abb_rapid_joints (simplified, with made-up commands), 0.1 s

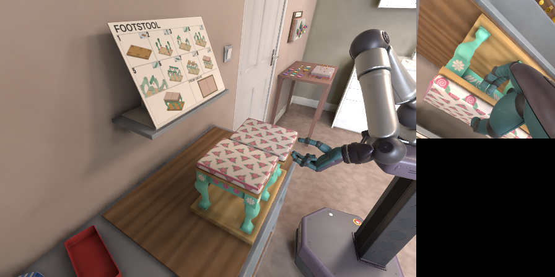R joints -16 50 58 114 75 -90 133, 452 275 236, 98 -19 10, 8 -8 -99, 50, tips 15 14 124, 24 80 125, 6 79 126, -10 40 66, -21 39 60. Torso joints 687. Base. Camera 537 942 659, 30 -78 -55, -93 -37 1
MoveAbsJ [-16.0,49.7,58.3,113.9,75.3,-89.8,133.3], v10, fine, tool0;
g_MoveTo 50.5;
Set_thumb [14.6,14.1,124.2];
Set_index [24.0,79.7,125.3];
Set_middle [6.4,79.4,125.5];
Set_ring [-9.8,40.5,65.9];
Set_little [-21.3,38.7,59.7];
Set_torso [687.2];
Set_base [0.0,0.0,0.0];

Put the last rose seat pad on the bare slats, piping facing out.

MoveAbsJ [-14.7,48.2,59.1,113.2,76.1,-89.0,131.2], v100, fine, tool0;
g_MoveTo 50.3;
Set_thumb [14.6,14.3,124.2];
Set_index [24.0,79.5,125.3];
Set_middle [6.4,79.3,125.6];
Set_ring [-9.8,40.5,66.1];
Set_little [-21.2,38.8,59.1];
Set_base [0.1,0.2,0.0];
